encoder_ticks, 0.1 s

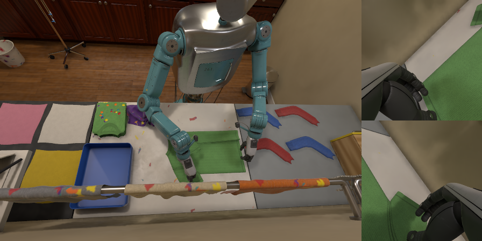R joints 36 32 -24 93 28 -70 18, 587 -274 54, 5 0 -100, 99 9 5, 30, tips 15 25 124, 21 69 125, 4 69 125. L joints 46 7 -40 85 15 -77 26, 579 48 57, 0 0 -100, -97 26 0, 30, tips 15 -24 125, 21 -69 126, 4 -69 125. Torso joints 300. Base. Camera 685 -422 905, -41 21 -89, 29 95 9
2462,2407,1777,3110,2362,1257,2256,30,15,25,124,21,69,125,4,69,125,2575,2133,1588,3021,2216,1170,2347,30,15,-24,125,21,-69,126,4,-69,125,300,0,0,2048

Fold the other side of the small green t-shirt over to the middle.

2522,2388,1761,2998,2410,1294,2177,30,15,24,124,21,70,125,4,70,125,2622,2114,1571,2916,2237,1230,2340,30,15,-24,124,21,-69,126,4,-69,125,300,0,0,2048
